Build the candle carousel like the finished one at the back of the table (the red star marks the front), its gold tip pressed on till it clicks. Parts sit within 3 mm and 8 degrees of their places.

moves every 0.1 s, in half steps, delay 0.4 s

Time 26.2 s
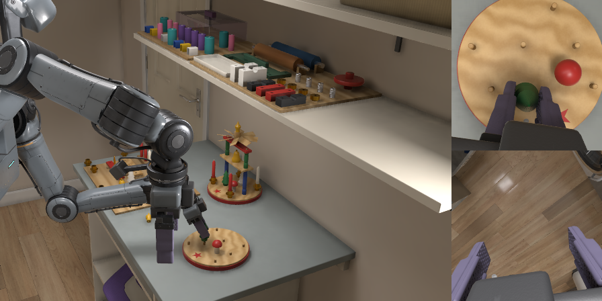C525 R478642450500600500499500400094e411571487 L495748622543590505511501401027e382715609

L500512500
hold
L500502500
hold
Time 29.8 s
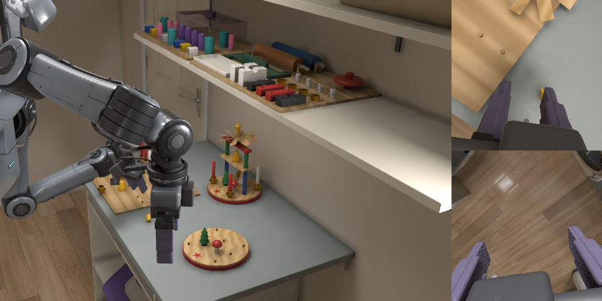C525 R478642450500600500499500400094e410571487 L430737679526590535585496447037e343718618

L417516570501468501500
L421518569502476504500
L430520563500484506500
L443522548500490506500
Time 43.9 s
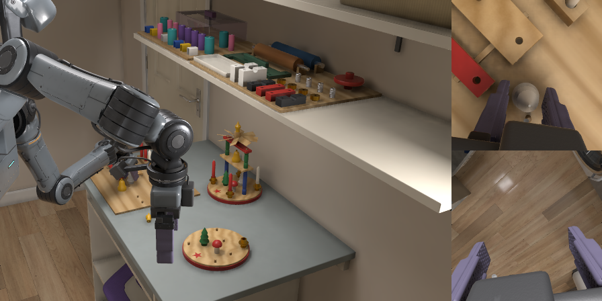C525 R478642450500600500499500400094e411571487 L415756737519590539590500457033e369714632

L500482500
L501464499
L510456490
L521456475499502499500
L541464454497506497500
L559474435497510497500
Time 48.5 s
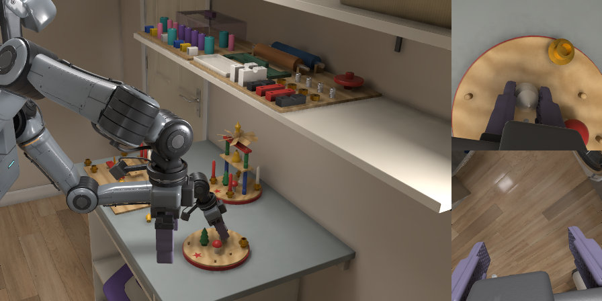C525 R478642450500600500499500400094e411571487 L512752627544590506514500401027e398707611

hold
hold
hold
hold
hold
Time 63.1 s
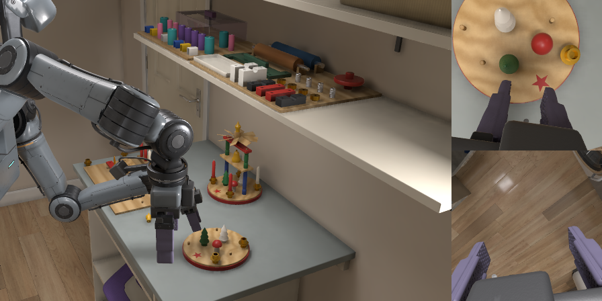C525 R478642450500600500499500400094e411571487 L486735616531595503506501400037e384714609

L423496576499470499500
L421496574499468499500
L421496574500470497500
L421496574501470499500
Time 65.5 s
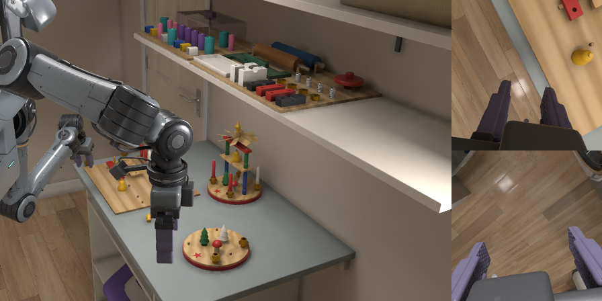C525 R478642450500600500499500400094e410571487 L374729709507593537599497488037e344718614

L417508559502486504500
L427512554500492506500
L443518543499496504500
L460516531500498503500
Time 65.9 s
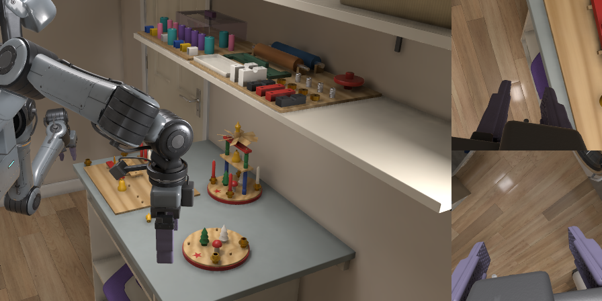C525 R478642450500600500499500400094e410571487 L354728723501592539600496507037e346717622

L478512518
L492506506
hold
hold
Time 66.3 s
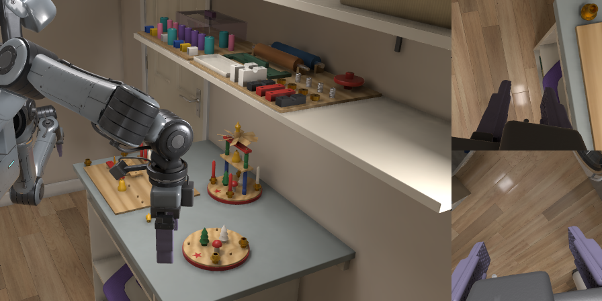C525 R478642450500600500499500400094e410571487 L338731735495592538599499514037e347715632

B498503498
B493511491
B485523480
B478535471
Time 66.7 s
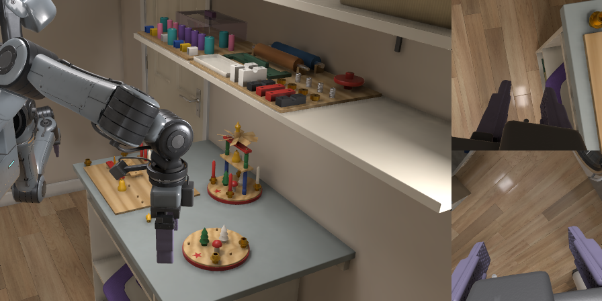C525 R478642450500600500499500400094e411571487 L335733737495592538599500515037e348714633

B472544464
B469548460
B469549459
B471547461
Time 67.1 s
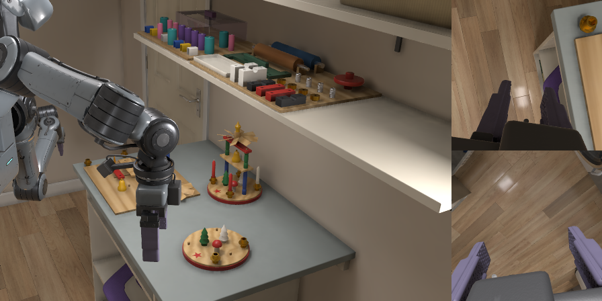C525 R470641451500600500495500400094e406571490 L339733744496592539599500511037e347715638

B475541466
B480532473
B487520482
B494508492
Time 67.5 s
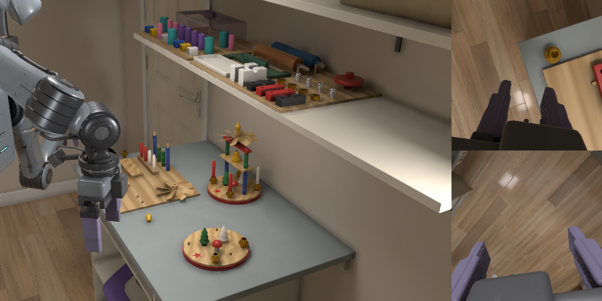C525 R445642458500600500483500401094e386571504 L350733765501592539600500498037e346714658

hold
hold
hold
hold
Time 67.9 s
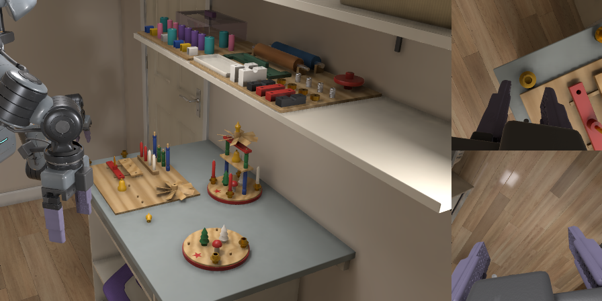C525 R430642464500600500476500403094e374571516 L358732777503592539600500491037e346714673

hold
hold
L502518504497500500500
L505538510494500500500
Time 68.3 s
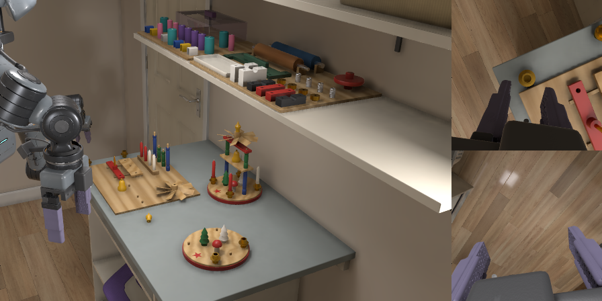C525 R431642464500600500476500403094e374571516 L358733776504592539600500491037e346714672

L506554511490502502500
L505560513487502502500
L505550513490500502500
L505534513494500500500
L504518507
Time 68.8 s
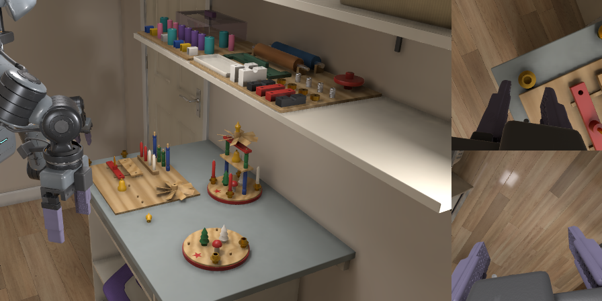C525 R430642464500600500476500403094e373571516 L359737778504593537600500491037e348714673

hold
hold
hold
L499516501
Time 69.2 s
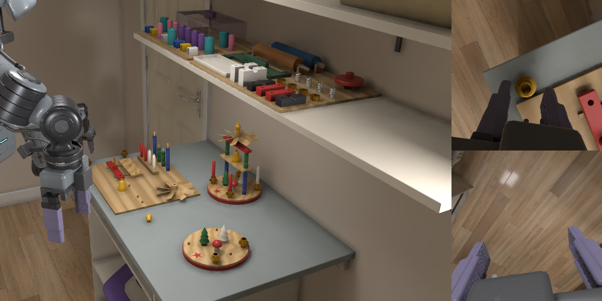C525 R430642464500600500476500403094e373571516 L360747780503595530600500490037e351713677

L500532503
L501538501
L501536501
L500532500
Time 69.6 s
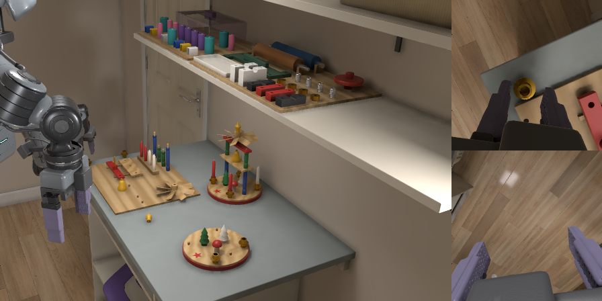C525 R430642464500600500476500403094e373571516 L360749781503595530600500490037e351713677

L499524499
hold
L500502500
L501500501500502500479
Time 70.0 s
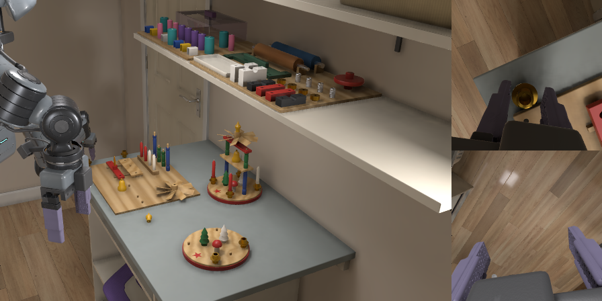C525 R430642464500600500476500403094e373571516 L360756781503596529600500490037e353713676

hold
hold
hold
hold
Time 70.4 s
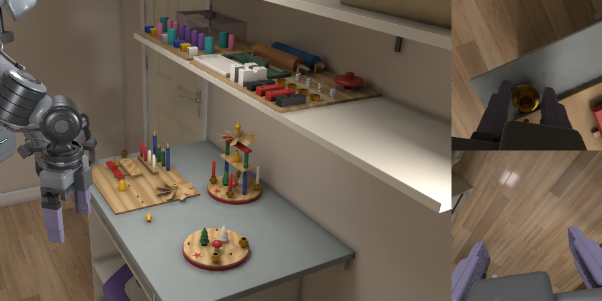C525 R430642464500600500476500403094e373571516 L360759781503595529599500490037e354713675

hold
hold
hold
L500482500
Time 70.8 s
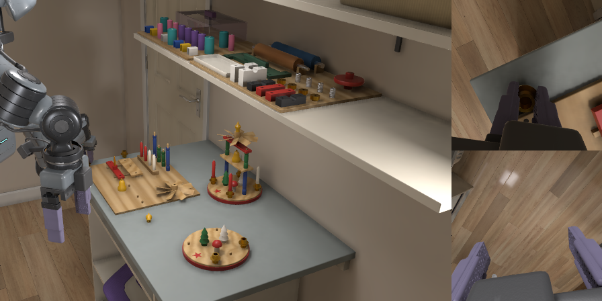C525 R430642464500600500476500403094e373571516 L360759781503596529599500489020e354713676

L500460500
L503440497
L510428490
L522428480500504500500
L535434469500508500500
L547448456499508499500
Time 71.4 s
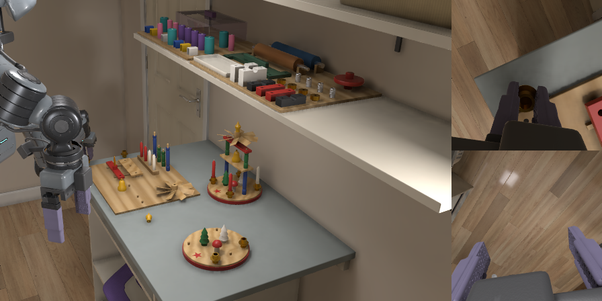C525 R430642464500600500476500403094e373571516 L360753781503595530599500489020e353713676

L558462447499512499500
L570474437501516499500
L577484430504520498500
L579494429508524497500
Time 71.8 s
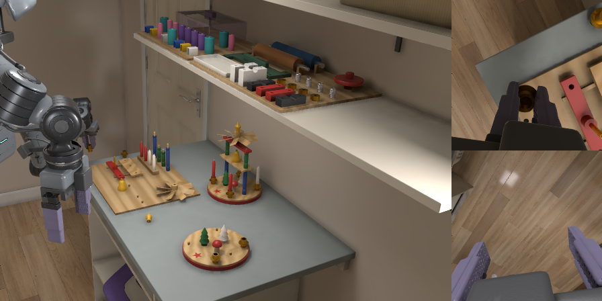C525 R430642464500600500476500403094e373571516 L366738776504595530599500486020e349713676

L582500428511526497500
L582502428513528495500
L582504428511528494500
L584504428511528494500
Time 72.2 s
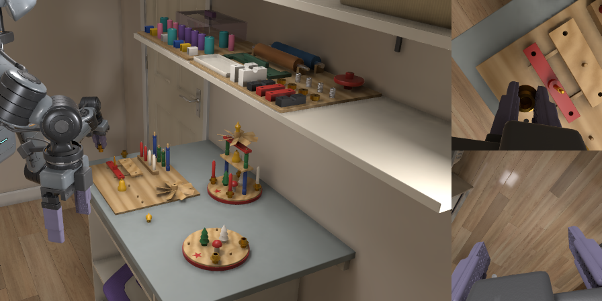C525 R430642464500600500476500403094e373571516 L382733761509595531596500473020e347716669

L583502430513528493500
L582502428511526491500
L584504426508526491500
L583504427505528494500
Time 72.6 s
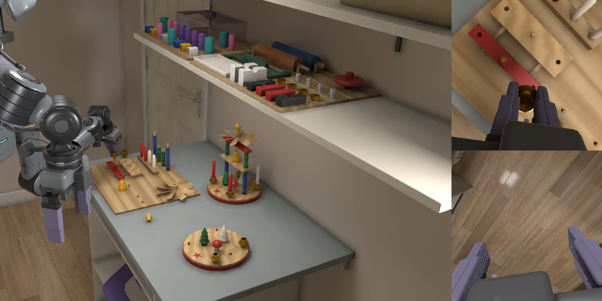C525 R430642464500600500476500403094e373571516 L398733747518591536590500455020e346718657

L581504426503528494500
L580504424500528497500
L581504423499528499500
L581504426499528501500
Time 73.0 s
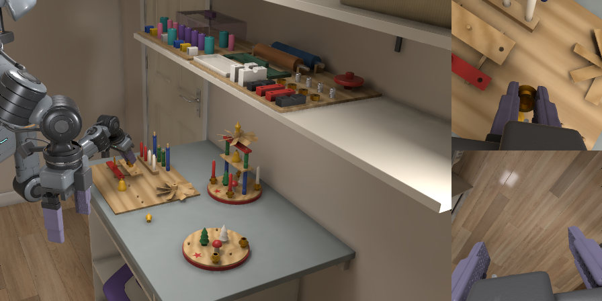C525 R430642464500600500476500403094e373571516 L417734731531587539579500438020e344719647

L581504423496528504500
L579506423496526507500
L577506421495526509500
L576506423495528511500
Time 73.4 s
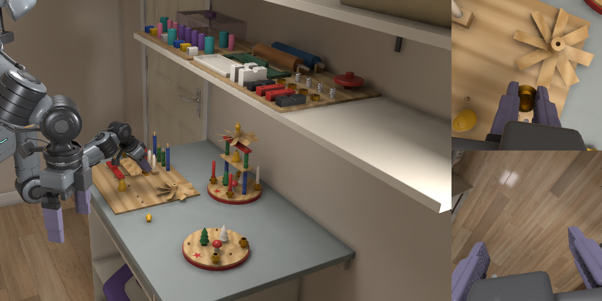C525 R430642464500600500476500403094e373571516 L437735712541586531561499421020e346719645

L577504421493528513500
L577504424496526513500
L574506424496526513500
L574506424497526511500
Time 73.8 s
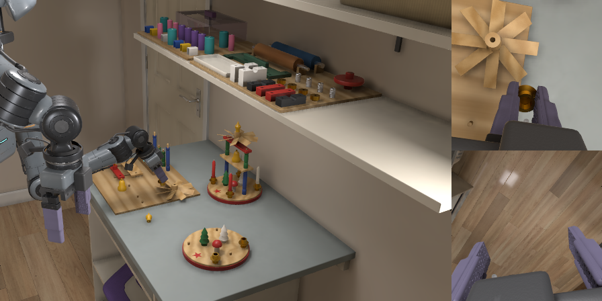C525 R430642464500600500476500403094e373571516 L455736695541589520544500410020e353719650

L577506424499526510500
L577506424500524508500
L577508424500522506500
L576512426500518503500
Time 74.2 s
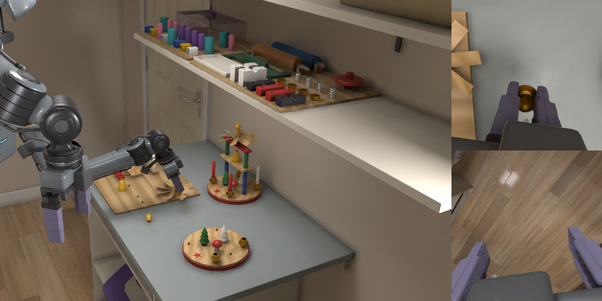C525 R430642464500600500476500403094e373571516 L472738678534593509524500403020e368716652

L576514429499514501500
L570518434497508500500
L561520442496506499500
L544520456
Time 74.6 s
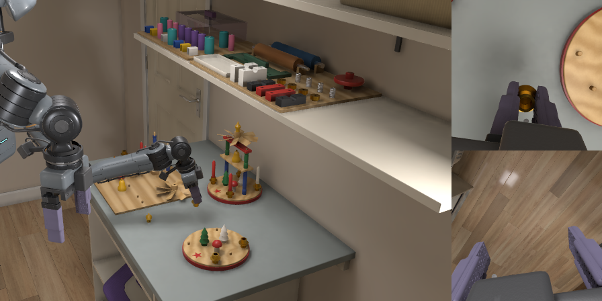C525 R430642464500600500476500403094e373571516 L489739661530595504507502400020e384711650

L527516471
L512510487
hold
hold
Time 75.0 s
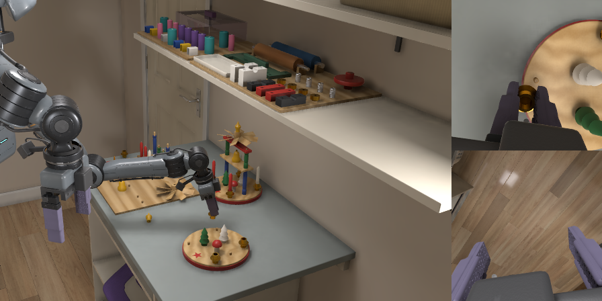C525 R430642464500600500476500403094e373571516 L504743647529596500500500400020e397703645

L500500500
L500502500
L500514500
L500526500
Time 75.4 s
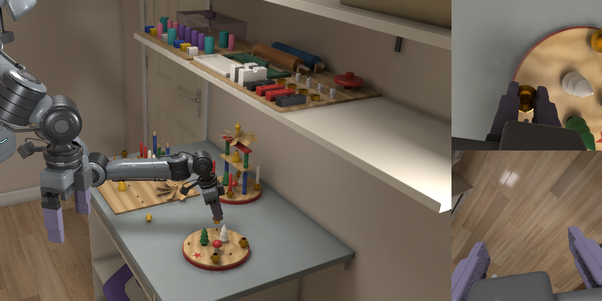C525 R430642464500600500476500403094e373571516 L506745644530596500500500400020e400701643

L499524499501500499500
L500516500
L500514500
L501514501
L500514500
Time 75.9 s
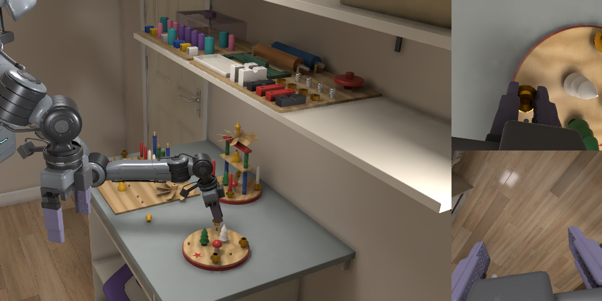C525 R430642464500600500476500403094e373571516 L506748644529596500500500400020e400701643

L500512500
hold
L500502500
hold
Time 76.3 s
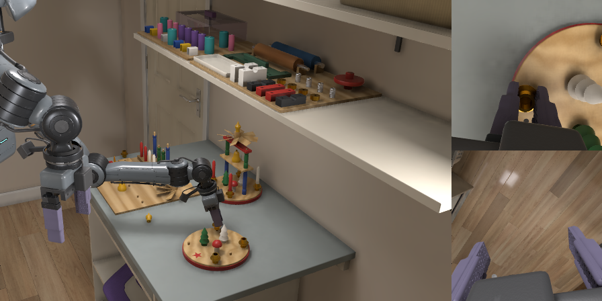C525 R430642464500600500476500403094e373571516 L506752644530595500500500400020e399701643

hold
L500500500500500500513
hold
hold
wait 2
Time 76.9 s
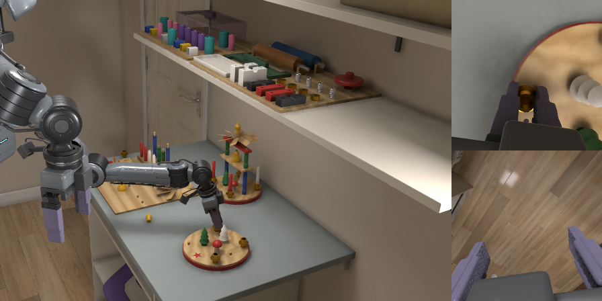C525 R430642464500600500476500403094e373571516 L506753644530595500500500400020e399701643

L500500500
L500490500
L500470500
L493458510500500500504
L481456529
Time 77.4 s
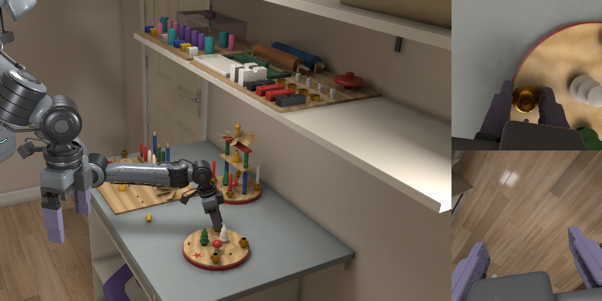C525 R430642464500600500476500403094e373571516 L506753644530595500500500400033e399701643

L465464552501498501500
L452472573503494500500
L444480585503490500500
L440486589501486499500
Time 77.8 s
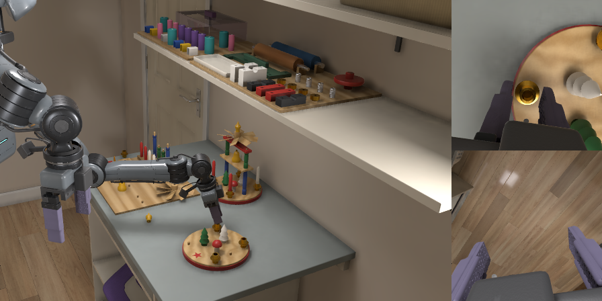C525 R431641464500600500476500403094e373571516 L505747646530595500500500400033e399702643

L442490591501482499500
L442494591501480499500
L442496591500478497500
L440496589500476497500
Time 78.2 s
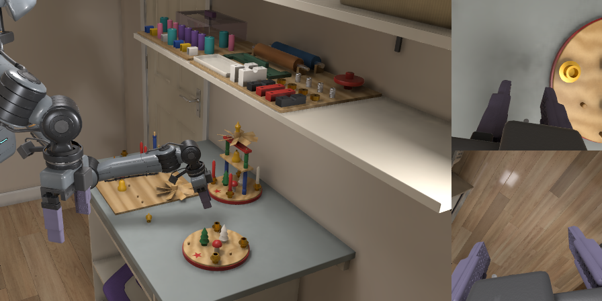C525 R430642464500600500476500403094e373571516 L494741662531595504506502400037e391707648

L442496588500474497500
L442494591500474497500
L442494591501476499500
L442496591501476499500
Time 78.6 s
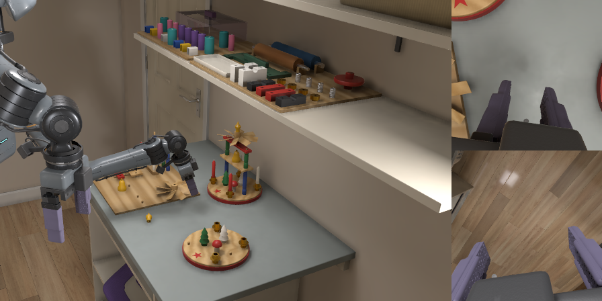C525 R430642464500600500476500403094e373571516 L481739683532594509522502402037e381712653

L442496591501476499500
L439494591501476499500
L439494591503476497500
L439496591503476497500
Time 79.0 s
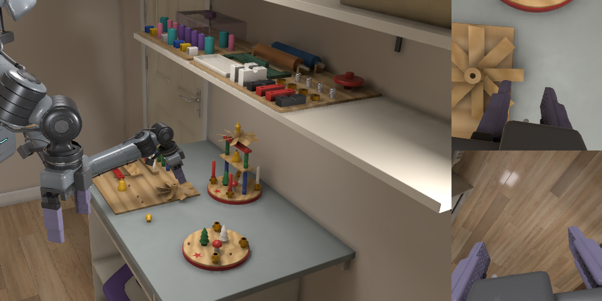C525 R430642464500600500476500403094e373571516 L468738703531594515540501408037e374714657

L442496591501476499500
L442494591501474499500
L440494589503474497500
L439494591503476497500
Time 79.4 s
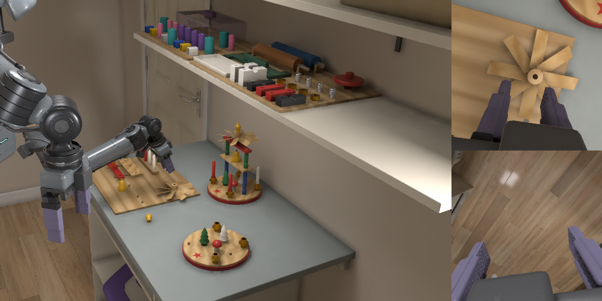C525 R430642464500600500476500403094e373571516 L454737723530593521556501417037e369715660

L439496591501476499500
L440494592501476499500
L439494591501476499500
L440494589503476497500
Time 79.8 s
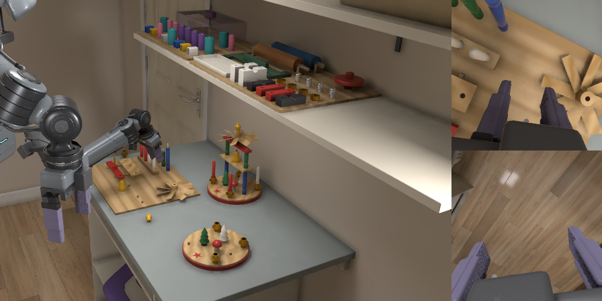C525 R430642464500600500476500403094e373571516 L441736743527592528571500430037e367714665

L440496589503476497500
L437498589503476497500
L437500589501478499500
L440506589501480499500
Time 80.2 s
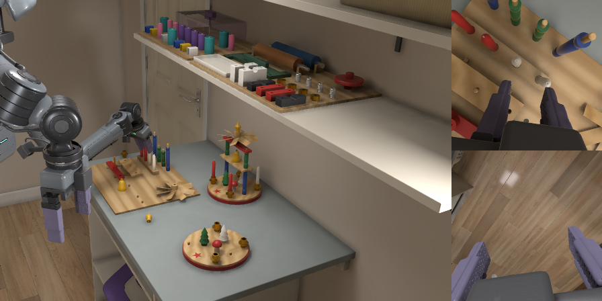C525 R430642464500600500476500403094e373571516 L429735761523592532582500442037e367712672

L442516588503482500500
L443526584503484500500
L448536575503488500500
L456544563503494503500
